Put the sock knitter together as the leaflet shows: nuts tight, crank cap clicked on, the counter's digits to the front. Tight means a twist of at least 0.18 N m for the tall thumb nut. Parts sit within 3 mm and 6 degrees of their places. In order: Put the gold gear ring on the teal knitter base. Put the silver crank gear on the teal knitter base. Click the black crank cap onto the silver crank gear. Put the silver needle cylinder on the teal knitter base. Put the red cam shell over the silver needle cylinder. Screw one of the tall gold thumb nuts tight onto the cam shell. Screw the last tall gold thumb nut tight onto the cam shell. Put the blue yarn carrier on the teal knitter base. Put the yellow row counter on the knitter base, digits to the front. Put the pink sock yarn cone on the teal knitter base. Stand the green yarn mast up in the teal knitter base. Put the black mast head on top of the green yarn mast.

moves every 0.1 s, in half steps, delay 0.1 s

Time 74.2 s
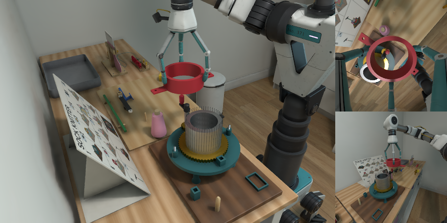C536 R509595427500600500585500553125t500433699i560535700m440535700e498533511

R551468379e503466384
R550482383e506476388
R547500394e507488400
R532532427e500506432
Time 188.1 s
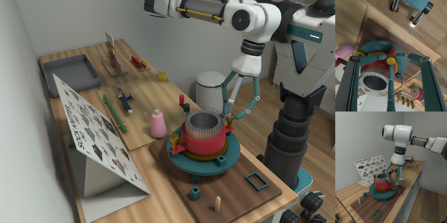C536 R543623410480597490549501413024t500482699i517510699m484509699e492549477

Rt500499500i499500500m501500500
Rt500504498i493496498m507496498
Rt500511496i487492495m513493495
Rt500514495i483490493m517490493
Rt500513496
R504498499496522499500
R504498499486562495500
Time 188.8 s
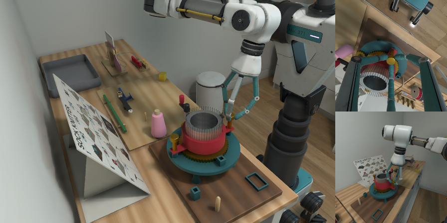C536 R543623410480597490548501413021t500484698i515509699m486508699e492549477

R504498499479598491500i484491494
R504498499474618488500e500496508
R504498499474624486500
R504498499474626486500
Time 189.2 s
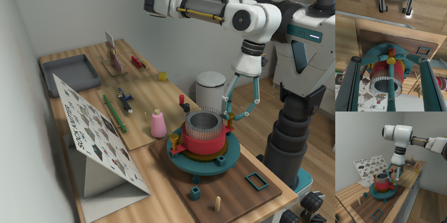C536 R543623410479597490495488401021t500484698i515508699m486509699e492548477

R504498499474628488500e499494506
R503498497474628488500t500511497i483492494m515488494
R503498497472626488500
R503498497472626488500e500496508
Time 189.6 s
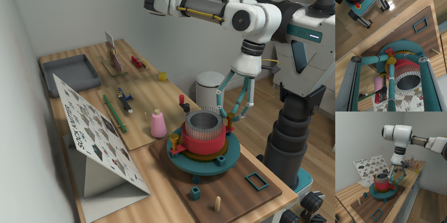C536 R543623411480597491428479434020t500484698i515509699m486510699e493547477

R501498498472626488500
R501498498472626488500e501488512
R501500498472626488500
R502500500472626488500i483491493m514487494
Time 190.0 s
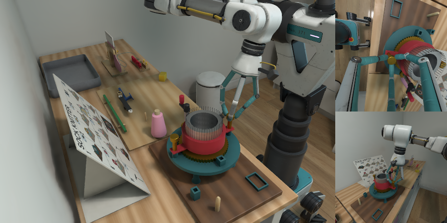C536 R543623410480597490402480505020t500484698i515509699m486509699e493545477

R502500500474628488500
R502498500474628488500
R501498498472628488500e500492510
R503500497472626488500m512488495
